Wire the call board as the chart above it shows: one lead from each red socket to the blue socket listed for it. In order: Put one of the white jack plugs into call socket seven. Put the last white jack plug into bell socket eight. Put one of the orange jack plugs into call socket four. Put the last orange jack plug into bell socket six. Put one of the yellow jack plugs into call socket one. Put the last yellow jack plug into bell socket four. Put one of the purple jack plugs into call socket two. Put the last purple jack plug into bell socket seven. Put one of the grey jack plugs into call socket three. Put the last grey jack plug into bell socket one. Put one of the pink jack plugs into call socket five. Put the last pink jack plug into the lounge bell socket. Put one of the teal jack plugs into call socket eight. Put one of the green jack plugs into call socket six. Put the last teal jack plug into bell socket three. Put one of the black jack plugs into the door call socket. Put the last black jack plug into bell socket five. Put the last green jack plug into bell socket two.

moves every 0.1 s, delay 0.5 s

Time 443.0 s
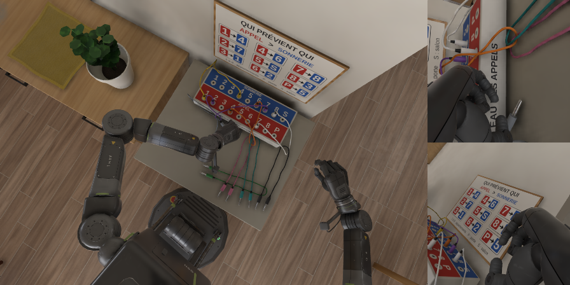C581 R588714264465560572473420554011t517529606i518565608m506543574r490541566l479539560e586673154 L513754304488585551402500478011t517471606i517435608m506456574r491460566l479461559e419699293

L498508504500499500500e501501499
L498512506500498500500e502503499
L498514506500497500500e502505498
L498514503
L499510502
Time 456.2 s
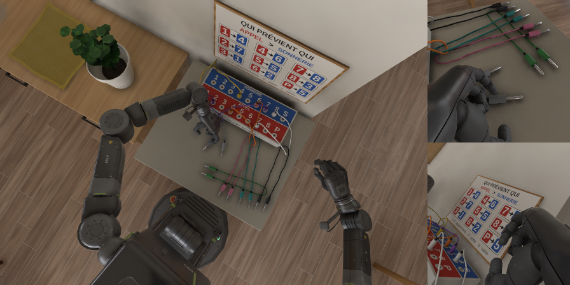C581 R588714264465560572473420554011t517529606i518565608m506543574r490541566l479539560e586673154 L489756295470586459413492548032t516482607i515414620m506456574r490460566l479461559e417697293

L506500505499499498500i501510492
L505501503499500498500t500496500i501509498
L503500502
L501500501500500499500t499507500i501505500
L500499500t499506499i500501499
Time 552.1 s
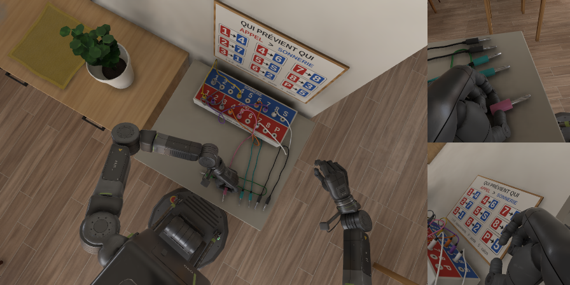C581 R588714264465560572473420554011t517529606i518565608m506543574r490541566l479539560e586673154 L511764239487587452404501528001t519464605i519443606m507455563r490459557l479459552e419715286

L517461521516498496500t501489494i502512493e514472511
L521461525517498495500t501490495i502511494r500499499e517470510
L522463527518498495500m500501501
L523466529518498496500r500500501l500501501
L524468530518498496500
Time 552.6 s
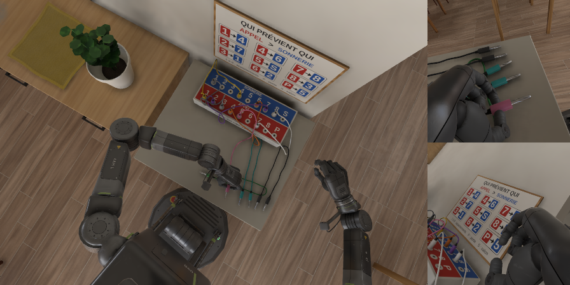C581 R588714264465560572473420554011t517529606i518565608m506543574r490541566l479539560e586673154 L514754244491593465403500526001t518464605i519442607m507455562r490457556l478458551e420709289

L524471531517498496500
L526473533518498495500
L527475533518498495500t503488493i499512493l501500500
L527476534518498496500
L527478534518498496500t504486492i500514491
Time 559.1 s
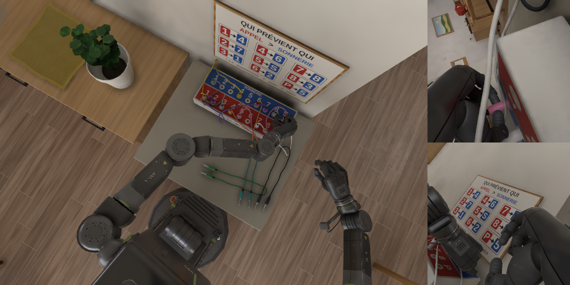C581 R588714264465560572473420554011t517529606i518565608m506543574r490541566l479539560e586673154 L572744317506543590401496509000t516464604i518442608m507455562r490457556l478458551e469699275

L498498500t504481489i505520486m500500502r500500501l500500501
Lt502493496i502508494m500501506r501503503l501501503
L498499500t501504502i500496499m500501510r500502506l501503506
Lt500507502i499493500m500501509r500501505l501502504
Lt500508502i499493501r500500503l500501503
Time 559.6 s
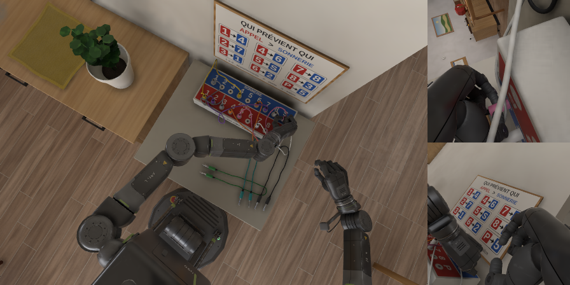C581 R588714264465560572473420554011t517529606i518565608m506543574r490541566l479539560e586673154 L571744317506544590401496509000t516463605i518442608m507455562r490457556l478458551e469699275

Lt500507501i499495501m500500503r500500502l500500502
Lt500505500i500499500r500500502
Lr500500502l501500502
L498496497r500500502
L498492492t500500501i500501500m499500501r500500502l500500502
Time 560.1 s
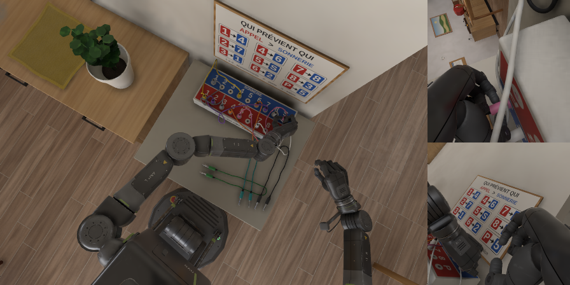C581 R588714264465560572473420554011t517529606i518565608m506543574r490541566l479539560e586673154 L571744317506544590401495509007t518468606i518437607m507457572r490459562l479461556e469698275

L498487487500500500500t500499500l500500501
L497484483t500498500
L498485484t500498500e501491502
L498488488t500498500
L498493493
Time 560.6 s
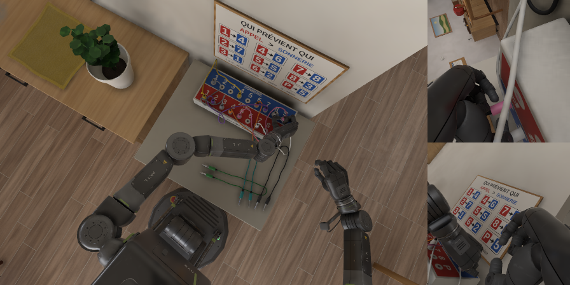C581 R588714264465560572473420554011t517529606i518565608m506543574r490541566l479539560e586673154 L571743316506544590401494509014t517474606i518434608m507457574r490460565l479461559e469698275

hold
L499498500
hold
hold
hold
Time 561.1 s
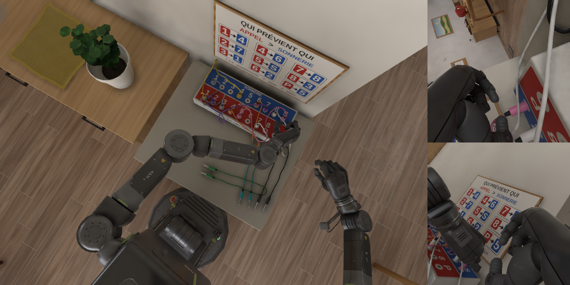C581 R588714264465560572473420554011t517529606i518565608m506543574r490541566l479539560e586673154 L571737309506544590401494509011t518472607i518435608m506457575r490460566l479461559e468695277

L496491491
L493484482498500500500
L489481475492501501500
L485482471485502501500
L481485469479502501500e486488513
L478489468476502502500
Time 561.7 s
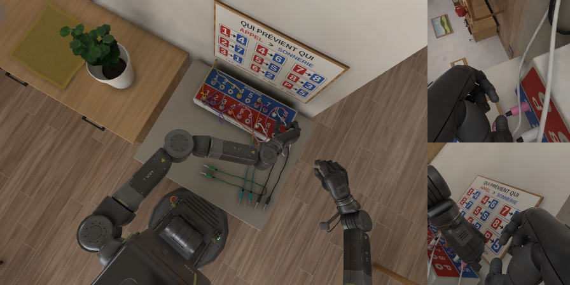C581 R588714264465560572473420554011t517529606i518565608m506543574r490541566l479539560e586673154 L571737309505544590401494509011t518471607i518435608m506457575r490460566l479461559e468694277

L477494467475502503500
L476496467475503503500
L475500468475503504500
L474503469475502504500
L474507470475502504500
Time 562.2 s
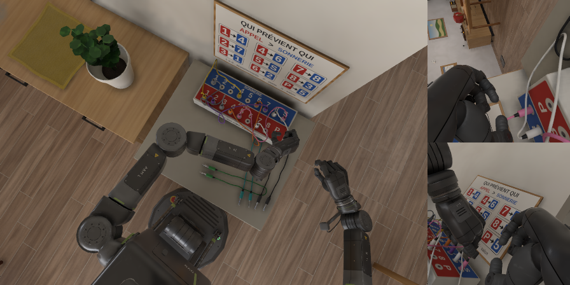C581 R588714264465560572473420554011t517529606i518565608m506543574r490541566l479539560e586673154 L565729295507561579401495512011t518471607i518435608m506457575r490460566l479461559e463690282

L474509471475502504500e482510506
L475511472475502505500
L476513473475502505500
L476517473475502505500
L477519475476502505500
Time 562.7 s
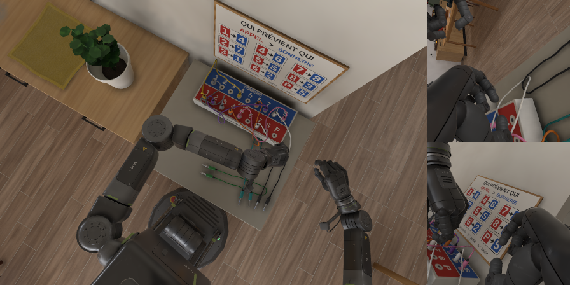C581 R588714264465560572473420554011t517529606i518565608m506543574r490541566l479539560e586673154 L553730276506589545402497519011t518471607i518435608m506457575r490460566l479461559e453691287

L479522476476502506500
L480525478476502506500
L484525481479502506500
L488525486482502505500
L493521490485501504500
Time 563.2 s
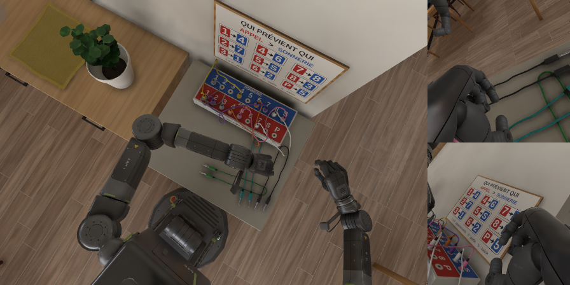C581 R588714264465560572473420554011t517529606i518565608m506543574r490541566l479539560e586673154 L540737259499600500403499524011t518471607i518435608m506457575r490460566l479461559e443699289

L495517494489501503500
L497509497494501502500
hold
hold
hold
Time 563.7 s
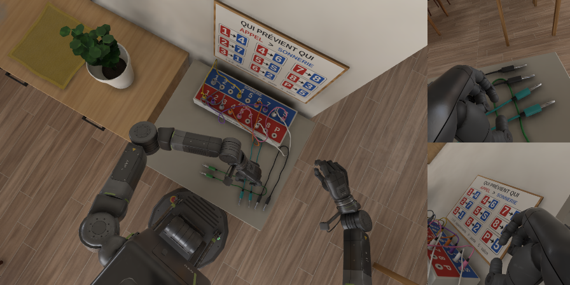C581 R588714264465560572473420554011t517529606i518565608m506543574r490541566l479539560e586673154 L531750247489592461404500528011t518471607i518435608m506457575r490460566l479461559e437712286

hold
hold
L499500500
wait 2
L499499500
hold
L499499499
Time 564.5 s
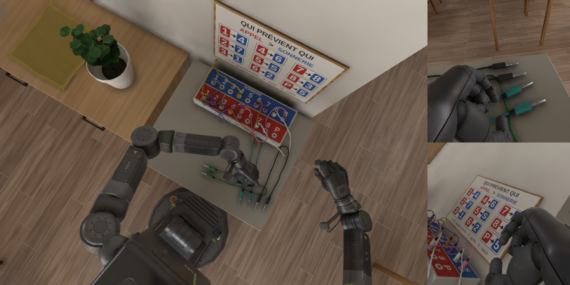C581 R588714264465560572473420554011t517529606i518565608m506543574r490541566l479539560e586673154 L530754245486586452404500528011t518471607i518435608m506457575r490460566l479461559e437716283

L497502493
L496505486
L494509482500499500500
L493511481e496505498
L494512486
L494512492
L488508499
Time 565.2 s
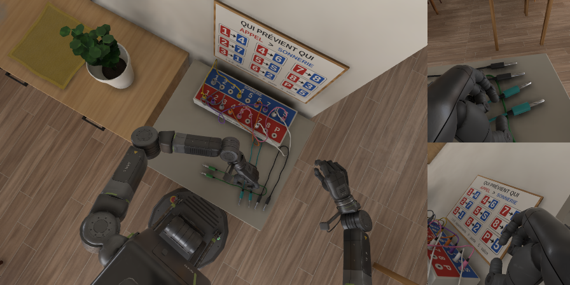C581 R588714264465560572473420554011t517529606i518565608m506543574r490541566l479539560e586673154 L530756243486586452404500528011t518471607i518435608m506457575r490460566l479461559e437717283

L482504504
L480504506
L482506505
L491506503
L500506500m501500500
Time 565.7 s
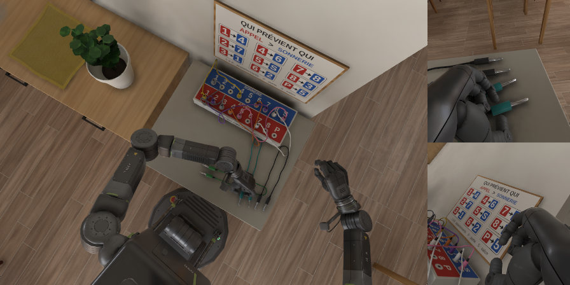C581 R588714264465560572473420554011t517529606i518565608m506543574r490541566l479539560e586673154 L527762236486586452404500528011t518471607i518435608m506457575r490460566l479461559e435720282

hold
Lt499496500i500505500
L500505499t499495500
hold
Li500499500
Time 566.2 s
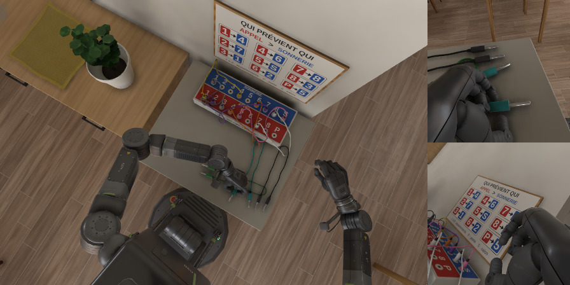C581 R588714264465560572473420554011t517529606i518565608m506543574r490541566l479539560e586673154 L520764238487587452404501528011t518471606i518435608m506457574r490459566l479461559e427721283

Lt499498500
Lt500498499i501504499m499499501
Lt501489494i503514494m499499498r500500498l500499498
Lt502480488i505521487m500500497r500500497l501500497
Lt502477486i504522485m500500497r500500497
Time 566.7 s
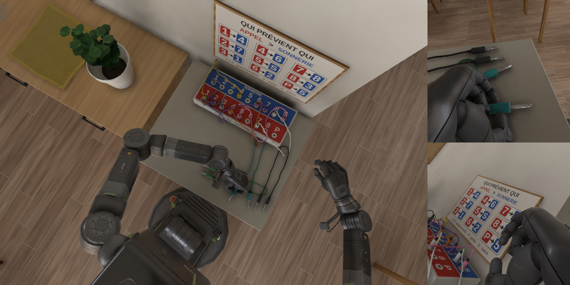C581 R588714264465560572473420554011t517529606i518565608m506543574r490541566l479539560e586673154 L521764238487587452404501527005t518468606i518439607m507457573r490460565l479461559e428721282

Li503521486m500500497r500500497l501499498
Lm500500497r500500497l500500498
Lt502478487m500500497l500500498
L497503500m500500497r500500497l500500498
hold
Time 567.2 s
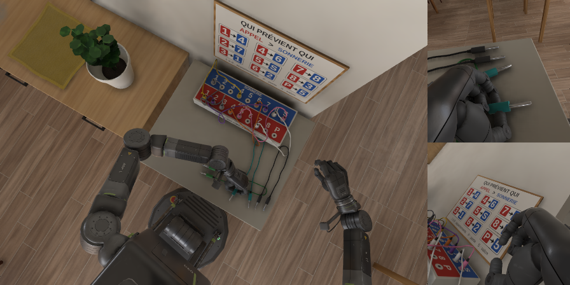C581 R588714264465560572473420554011t517529606i518565608m506543574r490541566l479539560e586673154 L521765238487587452404501528001t519465604i519443606m506456570r490460563l479461557e428721282

Lt502478486i504522486m500500497r500499497l500499498
L498500501501500500500
L499493503505499499500
L501484506509498498500i505523485m500499499r500499499l500499498
L504476509511497497500t502480488i504521487r500499499
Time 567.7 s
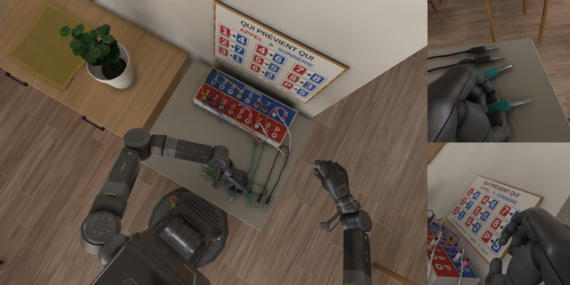C581 R588714264465560572473420554011t517529606i518565608m506543574r490541566l479539560e586673154 L521764238487587452404501528000t519464605i519442606m506456566r490460559l479460554e428721282

L506472513514497496500t501484491i503517490m500499498r500499498l500499498
L508470517516497496500t501488494i503514493m500499498
L509470520517497496500t500490495i502512494m500499499r499499499
L510472522518497496500m500500501
L511474522518497496500e511478507
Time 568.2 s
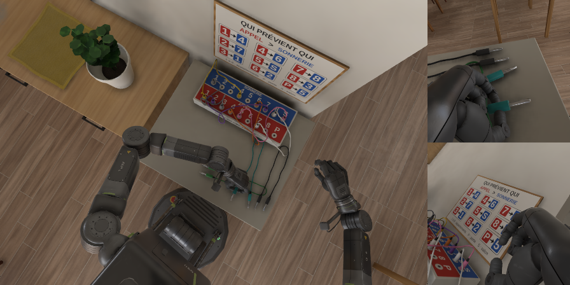C581 R588714264465560572473420554011t517529606i518565608m506543574r490541566l479539560e586673154 L521762239489590458404500526000t518464605i519442607m506456563r490459557l478459552e428719284

L512475523517496496500e511478506
L512477524517496496500
L512478525518497497500
L512479526519497497500
L513480526518496497500
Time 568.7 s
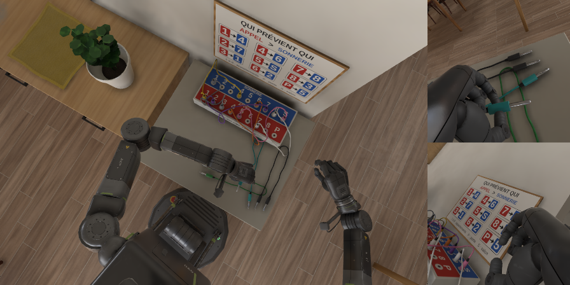C581 R588714264465560572473420554011t517529606i518565608m506543574r490541566l479539560e586673154 L527746251498599489402500520002t518465606i518442608m506455562r490457555l478458550e431708289

L513481527518496497500
L513482528518497498500
L513483528518497498500
L514484528518496498500
L514486528518496498500t502486492i503514491l500500501
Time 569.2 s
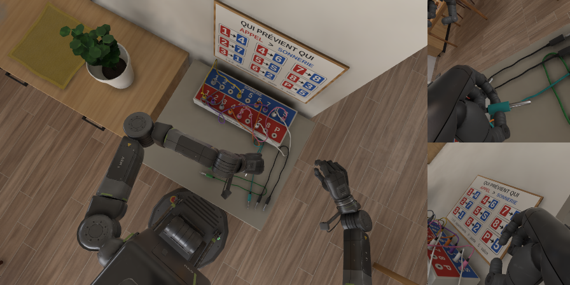C581 R588714264465560572473420554011t517529606i518565608m506543574r490541566l479539560e586673154 L534734266503597522401500513002t518465606i518442608m506455562r490457555l478458550e437698291

L514487529518497499500t501488494i502512493e514488497
L514489529518497499500t502486493i503514492e514489497
L515490530519497499500t501489494i503512493
L514496529519497499500t501486493i503514492
L512506526518496499500t501484491i502516490
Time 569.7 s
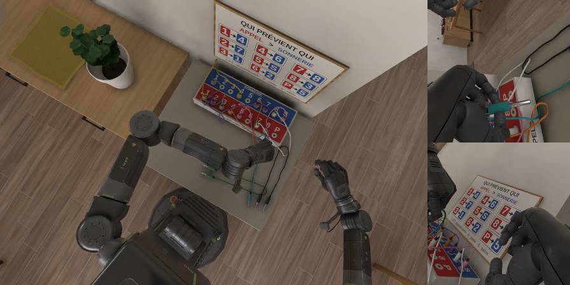C581 R588714264465560572473420554011t517529606i518565608m506543574r490541566l479539560e586673154 L542725283503585553400500506002t518465606i518442608m506455562r490457555l478458550e444691291

L509518518517497499500t503481489i500518487
L504525508515497500500t504479487i503520485
L500525501513498500500
L499522498511498500500t502484491i503517490m500500499r500499499l500500499
L498515499507499499500t501488494i502513493e506508494
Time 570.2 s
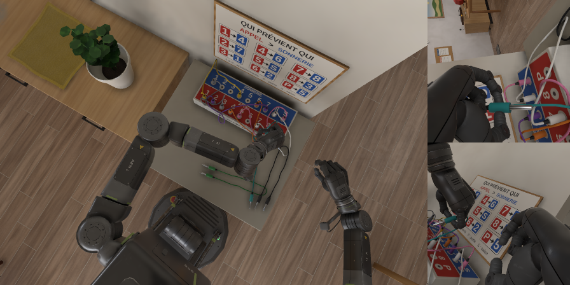C581 R588714264465560572473420554011t517529606i518565608m506543574r490541566l479539560e586673154 L550720300500562579400499500001t517465606i521442608m506455562r490457555l478458551e451687289

L499507499503500499500t501490495i502512494
L498501500501500500500l501500500
hold
hold
Lt503489495i497512493m500500501r500500501l501500501
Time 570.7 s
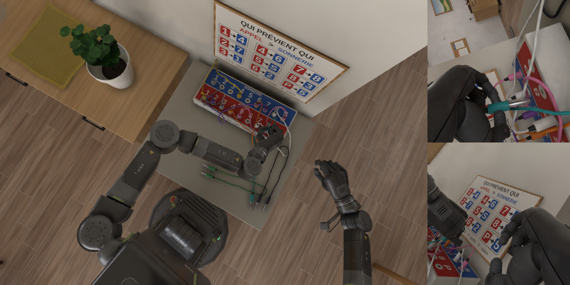C581 R588714264465560572473420554011t517529606i518565608m506543574r490541566l479539560e586673154 L552732304495541591400499495001t518464605i520442608m506455562r490457555l477458550e457695284

L499498500500500499500
L498493500499501494500
L497488501499501489500t504488494i494512492
L497484502499502487500
L498484502499502486500
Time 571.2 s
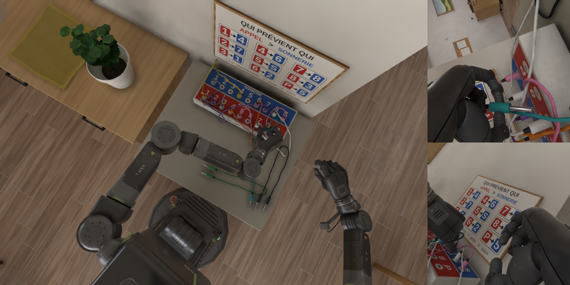C581 R588714264465560572473420554011t517529606i518565608m506543574r490541566l479539560e586673154 L552733304495539592400500495001t517465605i524443608m506455561r490456555l478458550e458695284

L500487504499502486500i502511494
L503491506499502488500
L504497507500501493500
L504502507
L501507504500500499500
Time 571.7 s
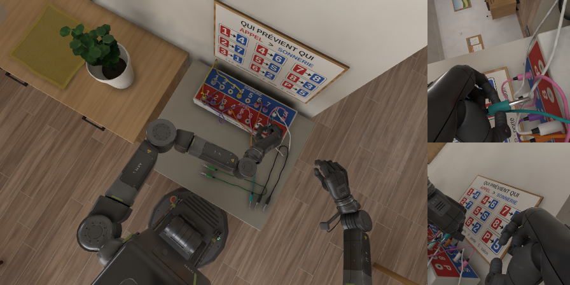C581 R588714264465560572473420554011t517529606i518565608m506543574r490541566l479539560e586673154 L552729304502541591401513497001t519465606i519442608m506455562r490456556l478458551e454696286

L498510501
L496512500e499504499
L495513500t499488494i502512493
L495513499
L495513499
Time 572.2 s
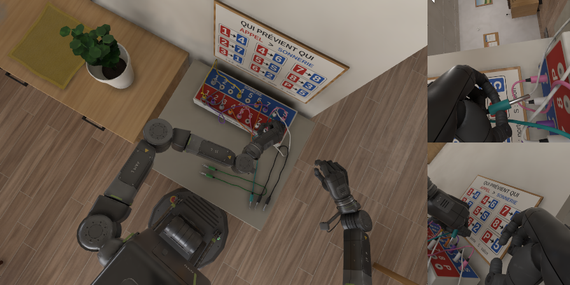C581 R588714264465560572473420554011t517529606i518565608m506543574r490541566l479539560e586673154 L554727307511541591404529499001t520465605i519442608m506455562r490456556l478458551e451699286

L497509501t501486493i501515491
L500507502t502484491i502517489
L505504502t503482489i502519487
L509502502t504480488i503521486
L512500503t505478486i505523484
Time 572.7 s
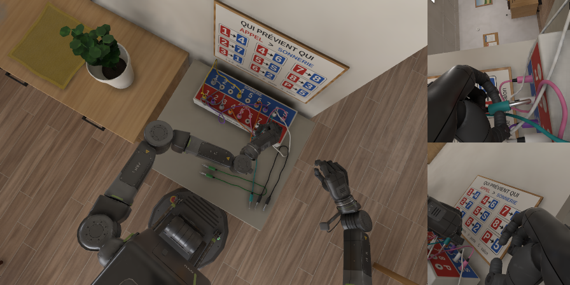C581 R588714264465560572473420554011t517529606i518565608m506543574r490541566l479539560e586673154 L553733307511541591404529499001t518465605i520442608m506455562r490456556l478458551e450702285

L513499502t505477485i505523483
L513498502
L511498501t504480488i504520486
L507498501t504484492i504517490m500499499r500499498l500500499
Lt503488495i502513493
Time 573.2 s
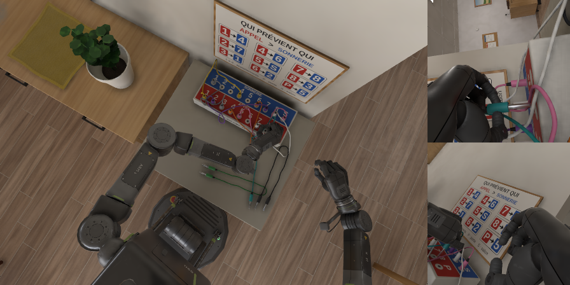C581 R588714264465560572473420554011t517529606i518565608m506543574r490541566l479539560e586673154 L556736307511541591404529498000t516464605i519443608m506455562r490456556l478458551e452703284

L495498499t503489495r500500499
L488497499m500501500e492497506
L483497498e489497508
L483497498
L487498498
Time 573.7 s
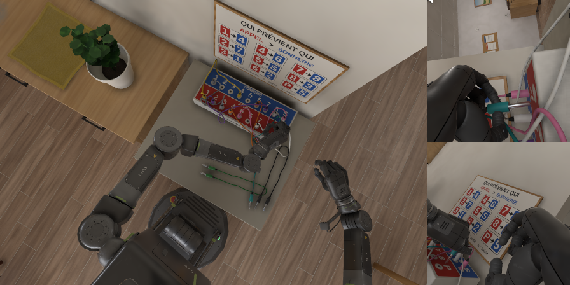C581 R588714264465560572473420554011t517529606i518565608m506543574r490541566l479539560e586673154 L562736308511541591404529499000t516464605i519443608m506455562r490456555l478458551e458704281

L490498499
hold
hold
hold
L497500498
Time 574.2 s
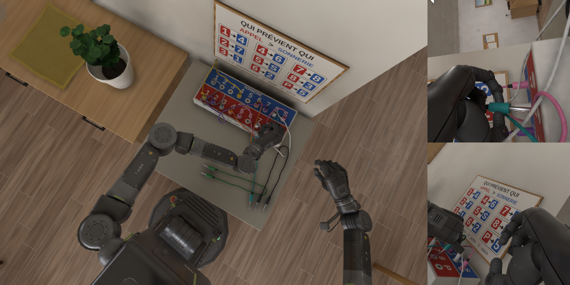C581 R588714264465560572473420554011t517529606i518565608m506543574r490541566l479539560e586673154 L556736307512541591404529499000t516464605i524443609m506455561r490456555l478458550e453703284

L495501495
L493502493
L491501492
L489500492
L487499494
L487499497
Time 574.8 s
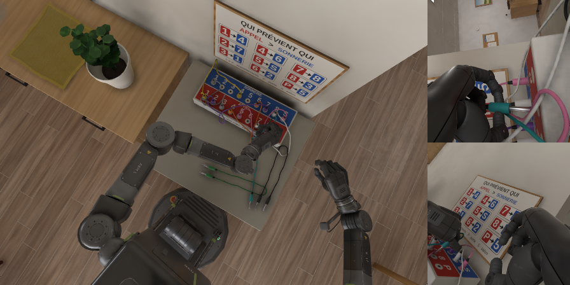C581 R588714264465560572473420554011t517529606i518565608m506543574r490541566l479539560e586673154 L554735307511541591404529499000t516464605i524443609m506455561r490456555l478458550e451703285

L487499500
L489499501
L491499502e495496503
hold
L499499500
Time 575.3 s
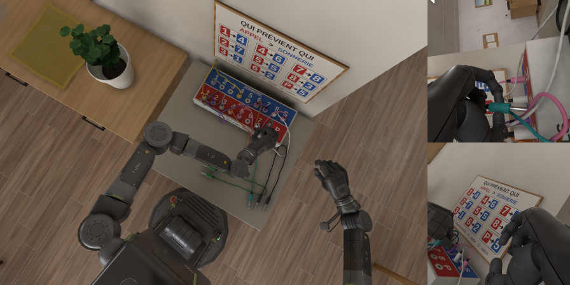C581 R588714264465560572473420554011t517529606i518565608m506543574r490541566l479539560e586673154 L550736303511541591404529499000t516464605i524443609m506455561r490456555l478458550e448704285

L505499498
L511498497
L515497499
L515497503
L513497507
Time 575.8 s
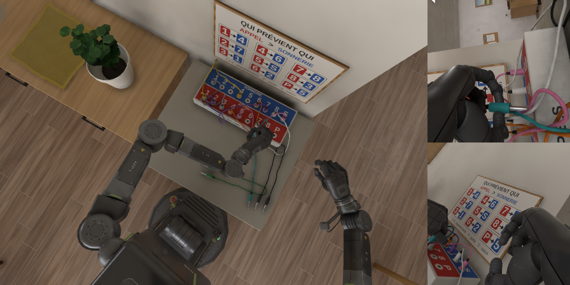C581 R588714264465560572473420554011t517529606i518565608m506543574r490541566l479539560e586673154 L545736303511540591404529499000t516464605i524443609m506455561r490456555l478458550e445703287

L511497509
L507497509
L504497507
L502498504
hold
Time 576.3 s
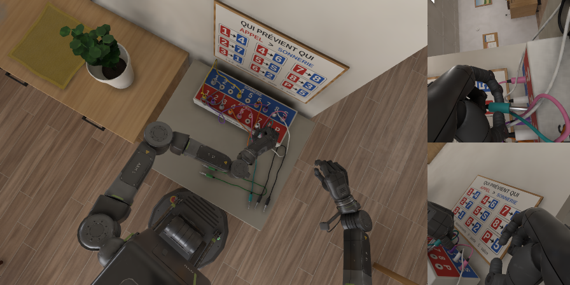C581 R588714264465560572473420554011t517529606i518565608m506543574r490541566l479539560e586673154 L552736303511541591404529499000t516464605i524443609m506455561r490456555l478458550e450704285

hold
hold
L500495500
L501490501
L501487501
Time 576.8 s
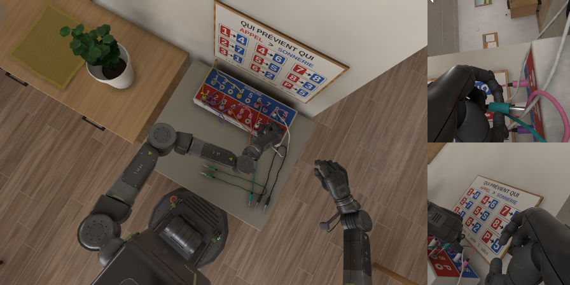C581 R588714264465560572473420554011t517529606i518565608m506543574r490541566l479539560e586673154 L556735307511541591404529499000t516464605i524443609m506455561r490456555l478458550e453703284

L499489500e502492503
L497492501
L495495503
L492498503
L491501502
L493503502
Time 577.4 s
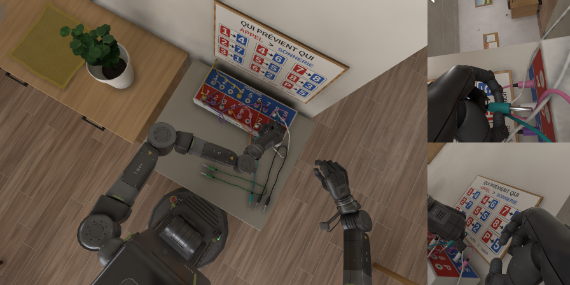C581 R588714264465560572473420554011t517529606i518565608m506543574r490541566l479539560e586673154 L557733307511541591404529499000t516464605i524443609m506455561r490456555l478458550e453702284

L495505501
L497507500
L497509499
Lt503487494m500500501r500500501l500500501
Lt504485492i498515490
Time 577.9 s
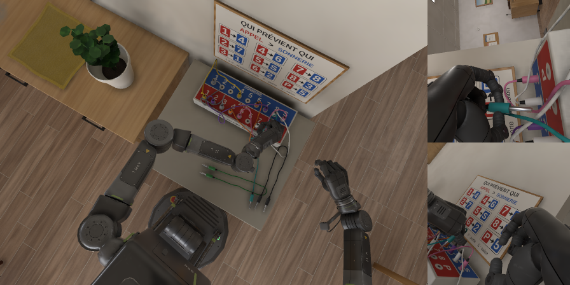C581 R588714264465560572473420554011t517529606i518565608m506543574r490541566l479539560e586673154 L554731308511541591404529499000t516464605i524443609m506455561r490456555l478458550e451700286

Lt505483491i498518488
Lt506481489i500520486
L498501502t507479487i504522483l501500500
Lt507477485i505524481
L497501500
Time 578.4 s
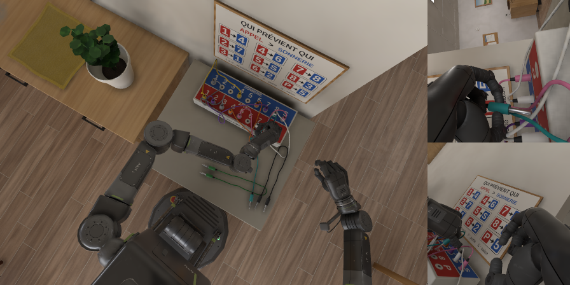C581 R588714264465560572473420554011t517529606i518565608m506543574r490541566l479539560e586673154 L553734308511541591404529499000t515464605i524443609m506455562r490456555l478458550e450702286

L496500497
L495501495
L496504493
L498505494
L500504496
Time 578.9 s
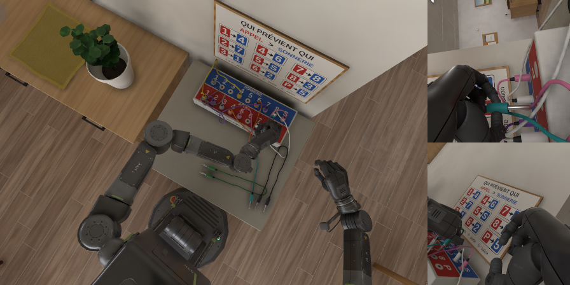C581 R588714264465560572473420554011t517529606i518565608m506543574r490541566l479539560e586673154 L553734308511541591404529499000t514463604i519442608m506455562r490456556l478458551e450702286

L503502497
L507500496
L510499494t506479488i505523484
L512499493t505483491i504519487m500499499r500500499e514498493
L513499493t504487494i503516491m500499498l500500499
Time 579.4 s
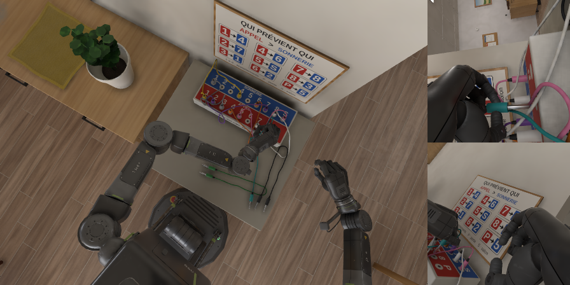C581 R588714264465560572473420554011t517529606i518565608m506543574r490541566l479539560e586673154 L552736306511541591404529499000t514463604i518442608m506455562r490456556l478458551e450704285

L513498493t504490496i503513493m500500499
L512499493i502513492
L512498493m500501501l500500501
L508498495
L504498496
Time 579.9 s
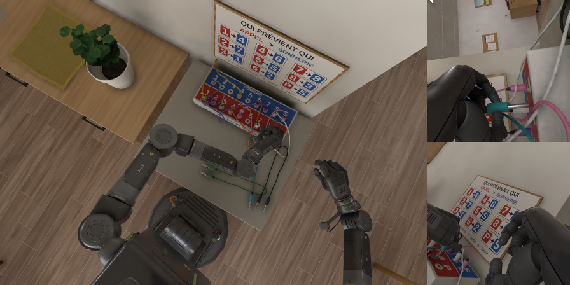C581 R588714264465560572473420554011t517529606i518565608m506543574r490541566l479539560e586673154 L557737303511541591404529499000t515463604i519442609m506455562r490456556l478458551e454704283

L498498501
L492498506
L486498511
L483497513
L484497512e486495510
